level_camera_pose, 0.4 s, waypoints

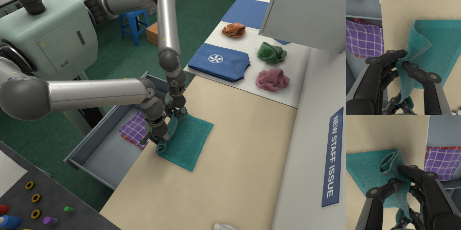R -91 720 396, 0 100 6, -87 -3 49, 2, tips 0 -5 142, 23 0 143, 0 15 148, -23 5 145. L -21 719 526, -6 100 -1, 87 4 -49, 2, tips 0 5 142, 23 -4 144, 0 -14 147, -23 -7 145. Base. Camera 1592, -4 81 59, 100 4 0
R477680349500600506413497549002t500500500i500500500m500500500r500500500 L495680382494600499587504451002t500500500i500500500m500500500r500500500 B500500500

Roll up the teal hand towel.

R476682349495600507413493549000t500516491i500498499m500480492r500492495 L494681383490600502587509451000t500485491i500505497m500515494r500508496
